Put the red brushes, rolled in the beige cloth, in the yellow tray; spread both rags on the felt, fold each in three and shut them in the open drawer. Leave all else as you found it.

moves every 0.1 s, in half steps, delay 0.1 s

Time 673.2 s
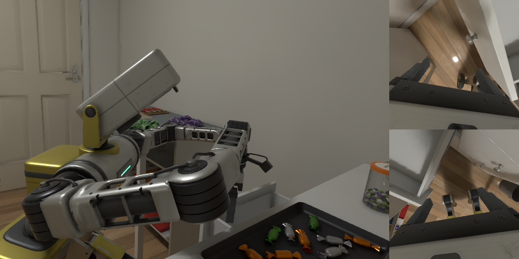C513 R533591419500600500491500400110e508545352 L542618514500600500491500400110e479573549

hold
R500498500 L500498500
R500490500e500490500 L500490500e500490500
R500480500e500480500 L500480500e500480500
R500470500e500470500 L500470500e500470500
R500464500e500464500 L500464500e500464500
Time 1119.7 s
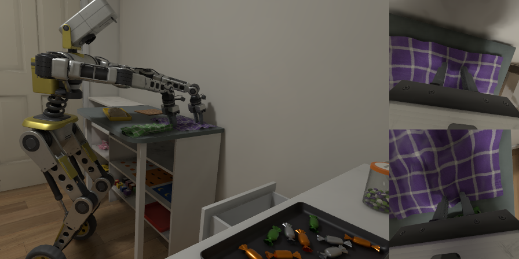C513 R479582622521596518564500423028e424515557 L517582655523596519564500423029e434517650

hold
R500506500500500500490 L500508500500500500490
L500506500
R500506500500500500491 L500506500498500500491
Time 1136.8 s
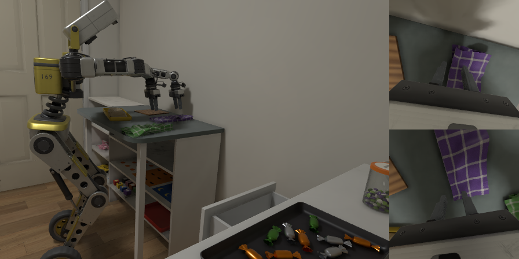C513 R446566664516598508564496423035e432503589 L481566696517598508563495423036e400507687

R503490503 L498490498
R500500502
hold
hold
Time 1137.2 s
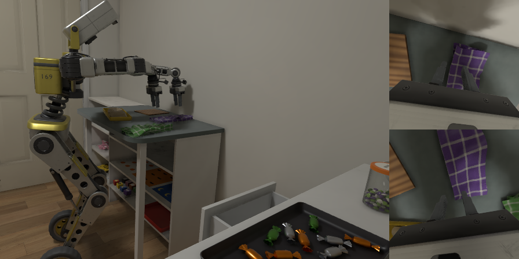C513 R448562665513599511564500423035e432502588 L481562695513599511564500423036e402505684

hold
R500500500500500502500
L500502500
hold
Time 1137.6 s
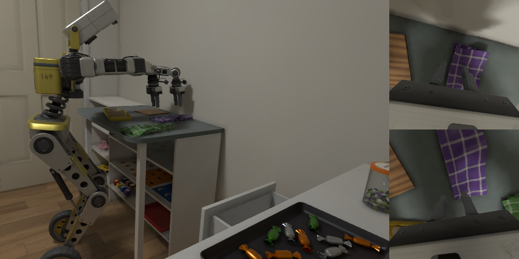C513 R448562665513599511564500423035e432502587 L481562695513599511564500423036e402505684

hold
hold
B500500495
B500500481
R502500498 L502500498 B500500463
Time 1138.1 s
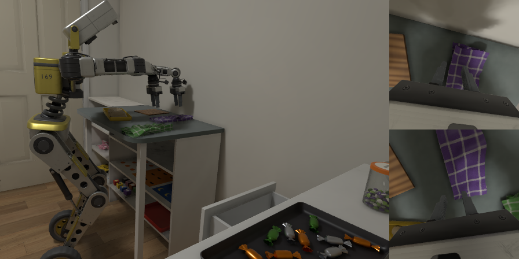C513 R448562664513599510563500423035e432502587 L482562694513599511563500423036e402505684

L503500495 B500500452
Re500494500 B500500453
L500500500502500500500 B500500466
hold
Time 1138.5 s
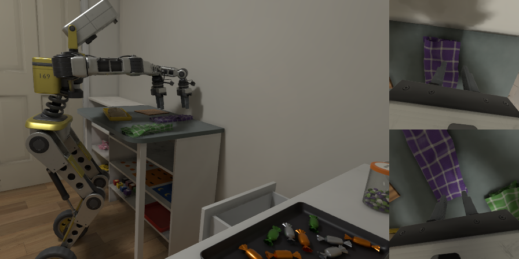C513 R458562649514599509553500415035e432501576 L495562674515599509553500415036e414505675

R497502503 L497502503
hold
L500498502
hold
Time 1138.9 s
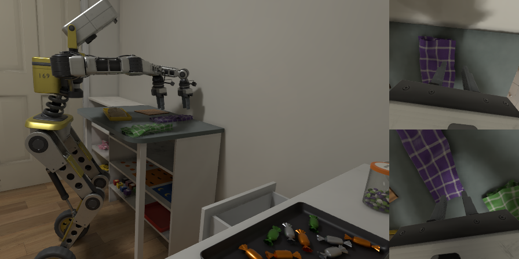C513 R458562649514599509552500415035e431501575 L495562673515598509552500415036e415505674

hold
R502504500500498500500 L502504500500498500500
R511520496503492497500 L505520505503492497500
R520536494506484491500 L510536510506484491500
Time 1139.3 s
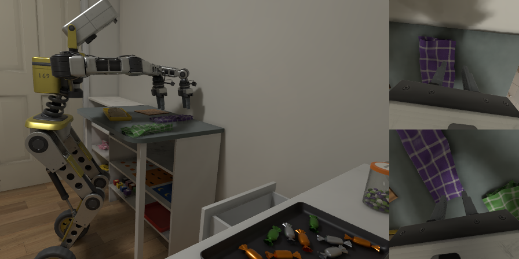C513 R458563649514599509553500415035e431501575 L496563673515598510553500415036e416505674

R526546491506480489500 L513546513506480489500
R524544491506480489500 L514542511504482491500
R515528495506488493500 L508528508503490495500
hold
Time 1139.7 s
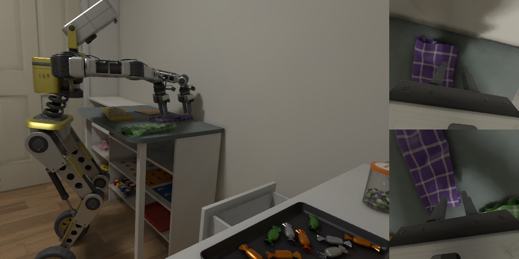C513 R463572647520597516564500423035e434506570 L498572676520597516563500423036e416509673

hold
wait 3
L500498500
hold
hold
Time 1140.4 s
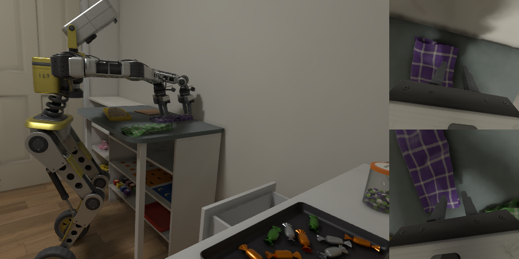C513 R463572647520597517564500423035e434507569 L498572676520597516564500423036e416510673

L498500500500498500500
hold
hold
R503520507500500500503 L497520512500500500508
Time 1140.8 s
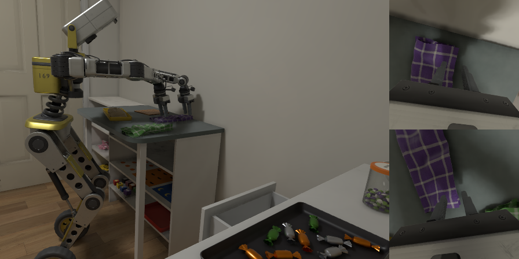C513 R463572647520597517564500423035e434507569 L498572676520597516564500423036e416509673

R503538513 L495540523
R502538511 L495540521
R501526506 L498526508
R502518500500500500500 L502518500
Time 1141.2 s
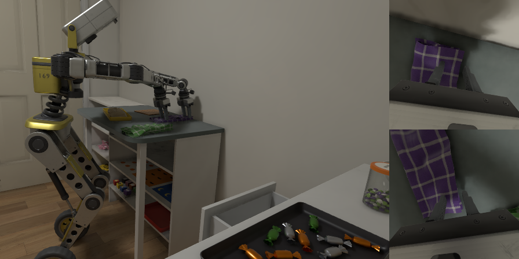C513 R464578649520597517564500423038e433511572 L497578679520597516564500423044e415513674

R502516500 L502518500
R502512502
L500502500
R500500500
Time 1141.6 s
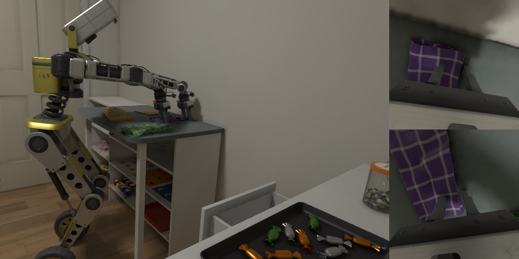C513 R464581649520597516564500423038e432513573 L498581679520597516564500423044e416515672

hold
hold
R500500500 L502502500
R500502500 L502506500
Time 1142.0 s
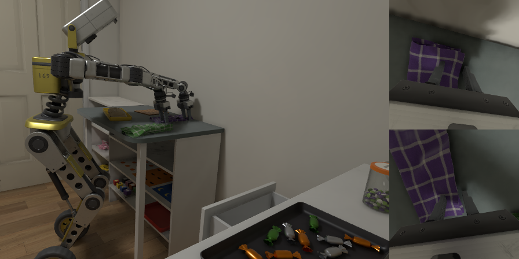C513 R464581649520597517564500423038e432513573 L498581680520597516564500423044e416515672

R500504500 L502508500
L502508500
R502504500
hold
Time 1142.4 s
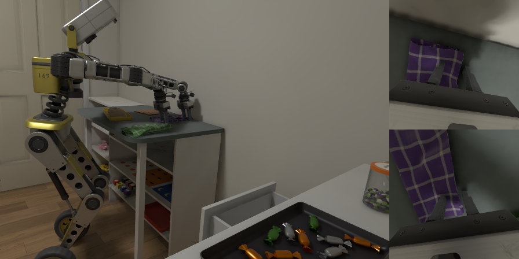C513 R464582649520597517564500423038e432513573 L498582680520597517564500424045e416516671

hold
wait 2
R500504502500500500496 L500506502500502500494
R499504504 L497506503
R497504505500500500495 L497506503500500500494
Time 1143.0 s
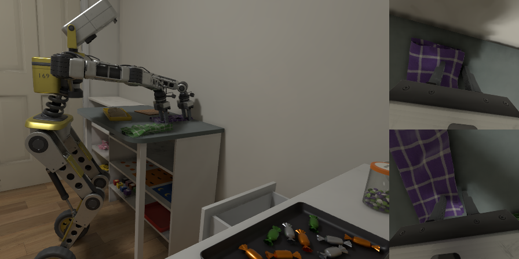C513 R464582649520597517564500423034e432513573 L498582680520597517564500423039e416516671

R497506505 L496508507
R497506505500500500494 L497508505500500500493
L494508507
R497506505498500502495 L496510507500500500495
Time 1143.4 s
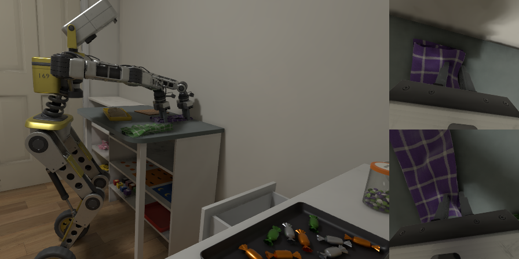C513 R464582650520596517564500424023e431514574 L497582681520596517564500423026e415515673

R494506507 L494510509
R495506505500500500495 L494510509500500502493
R494506507 L494510511
R494506507500500500495 L492510508500500502495
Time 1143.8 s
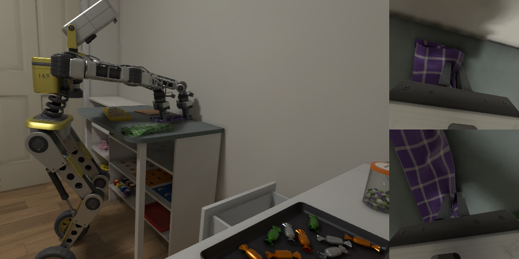C513 R463582651520597517564500424015e431514575 L497582681520596517564500423015e415515674

R494508507 L492510510
R494508507500500502494 L494510511500500500495
R494506507500500502494 L494510511500500502495
R492508507500500502495
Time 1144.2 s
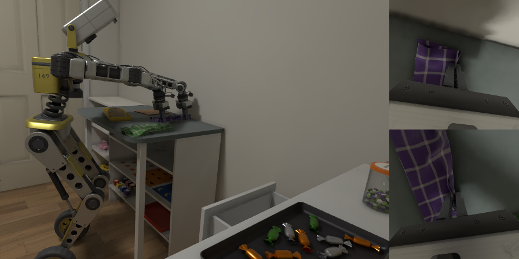C513 R463582652520597517564500423010e430514576 L496582682521596516564499423004e414515677

R495508503500500502495
hold
hold
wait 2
R493496505 L494498507
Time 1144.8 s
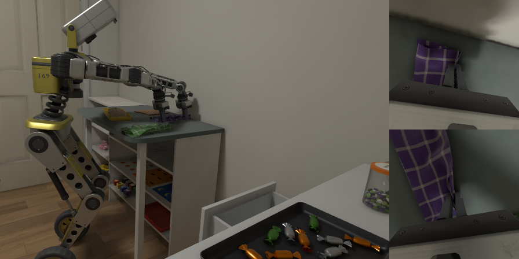C513 R462582652520597516564500423008e430514576 L495582683520597516564499423004e414515677

R490484506 L492488508503498503500
R492474507 L494476509
R493470503 L497470505
R493464505 L495464505
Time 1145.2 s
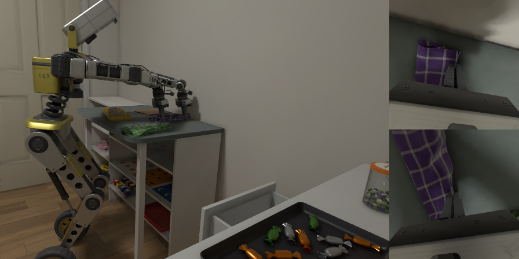C513 R461578653519597516564500423003e430512576 L494578684519597518565501424003e413513679

R490458506500500502500 L493456505
R490452508 L490452508498500502500
R490456508498500502500 L492456507
R493474505 L495474505500500502500
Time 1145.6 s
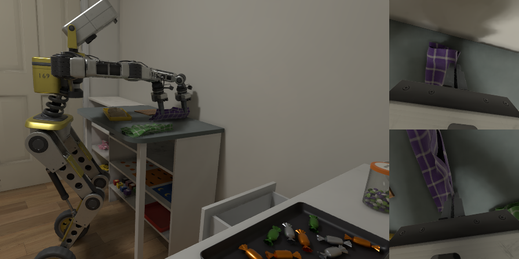C513 R459569655519597516564500423003e430508576 L493569686519597517565501424003e411509683

hold
hold
hold
R500500500
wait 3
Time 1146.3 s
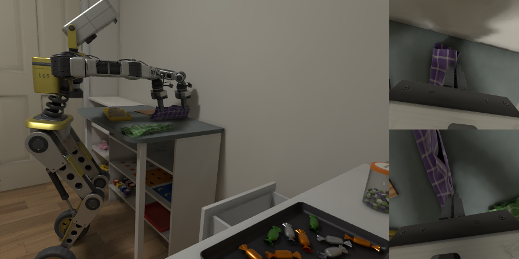C513 R458567655518597515564500423003e430506577 L492567686518597517564501424003e411507683

hold
R495474495500498502500 L495474497498498502500
R490448492497496503500 L491448496493496503500
R488434489495496505500e499458494 L489432495493496503500
R488440489495496505500 L487438495493496505500
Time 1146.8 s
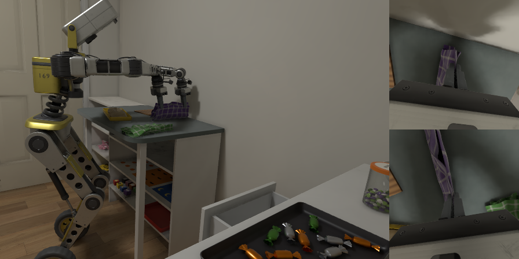C513 R457560654517598514566500425003e430503576 L491560685517598514566500425003e410505684

R487460477495492505500 L478458487493492505500e494472511
R481478465495488505500 L470478477495490505500
R480488459493488505500 L465488472495488505500
R478490460492488507500 L465490474495486505500
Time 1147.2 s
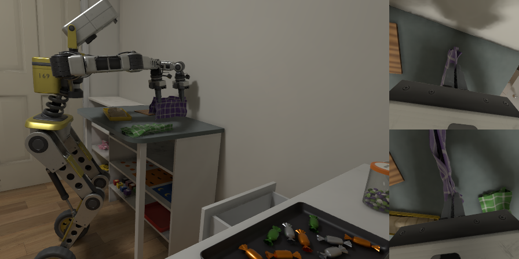C513 R454552649513598512570500428003e432497572 L487552682513599511569499428003e408499687

R480490461494488507500 L465488474495486505500
R480488459495486505500 L465488472494488507500
R480488459493486505500 L465488472494488507500
R480488461492488507500 L465490472493488505500
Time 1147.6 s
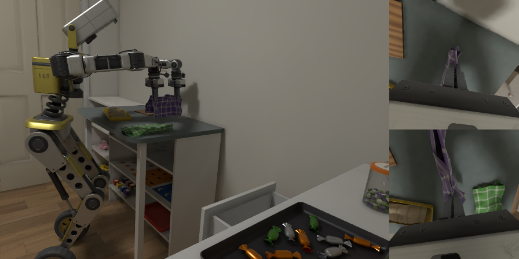C513 R449549640508599508577499436003e435496564 L478549676508599508577499436003e405498691

R480490461494488507500 L465488472493488505500
R480490459495488505500e509488469 L465488472495488505500
R480488459493488505500e506488471 L465488472495488505500
R480488459493488505500e506490473 L465488472495486505500
